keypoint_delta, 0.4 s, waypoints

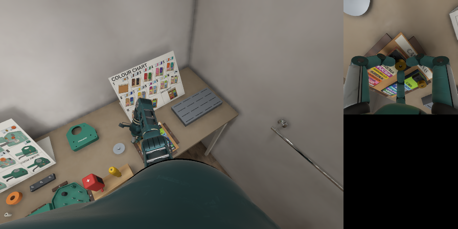R -167 820 378, 2 100 3, 59 -4 81, 28, tips 0 -23 136, 19 11 136, -19 11 136. Base. Head 9 57. Camera 852, 0 84 54, 100 0 0

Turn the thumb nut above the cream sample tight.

R503500500536501491446500513t500500500i501500500m500500500 B500500500 E499500
